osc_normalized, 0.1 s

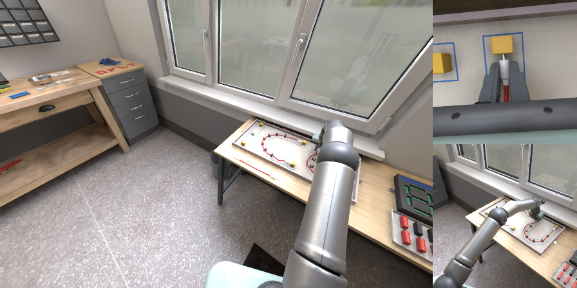R 785 -259 26, 35 -15 -92, -41 -91 0, 11. Base. Camera 13 170 657, 72 17 -67, 23 -97 0

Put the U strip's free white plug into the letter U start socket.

[0.026, -0.012, -0.003, 0.000, -0.009, 0.001, 1.00, 0.000, 0.000, 0.000]
